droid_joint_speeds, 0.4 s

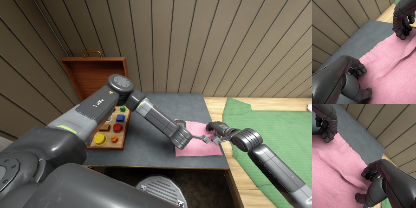R joints 22 45 -41 112 35 -58 22, 441 -185 837, 5 4 -100, 90 43 6, 46, tips 15 15 124, 21 76 126, 4 76 125, -13 77 122, -27 79 109. L joints 79 10 -116 108 31 -85 121, 395 -14 837, 7 -1 -100, -99 -12 -6, 43, tips 14 -19 125, 21 -76 126, 4 -77 125, -13 -77 122, -28 -79 109. Torso joints 343. Base. Head 18 48. Camera 69 23 1432, 63 21 -75, 31 -95 0

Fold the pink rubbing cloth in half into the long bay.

[0.06, -0.01, -0.02, -0.02, 0.07, -0.10, -0.02, 0.62, 0.000, 0.003, 0.000, 0.000, 0.000, 0.000, 0.000, 0.000, 0.000, 0.000, 0.000, 0.000, 0.000, 0.000, 0.000, 0.00, 0.00, 0.00, 0.00, 0.00, 0.00, 0.00, 0.59, 0.003, 0.003, -0.002, 0.000, 0.000, 0.000, 0.000, 0.000, 0.000, 0.000, 0.000, 0.000, 0.000, 0.000, 0.000, 0.000, 0.000, 0.000, 0.000, 0.00, 0.00]
